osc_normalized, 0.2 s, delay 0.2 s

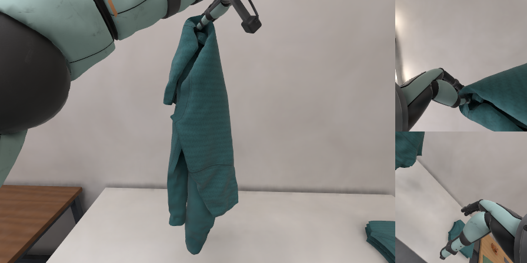R 305 -471 1386, 0 0 -100, 100 0 0, 81, tips 13 -10 103, 18 89 104, 3 90 105. L 573 14 1611, 61 61 -50, -79 43 -44, 1, tips 13 -28 105, 18 -41 105, 3 -42 107. Base. Head 3 19. Camera 100 2 1534, 93 5 -35, 5 -100 0

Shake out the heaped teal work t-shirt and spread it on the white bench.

[0.000, 0.000, 0.000, 0.000, 0.000, 0.000, -1.00, 0.000, 0.000, 0.000, 0.000, 0.000, 0.000, 0.000, 0.000, 0.000, 0.000, 0.000, 0.000, 0.000, 0.000, 0.000, 1.00, 0.000, 0.000, 0.000, 0.000, 0.000, 0.000, 0.000, 0.000, 0.000, 0.000, 0.000, 0.000, 0.000, 0.000]
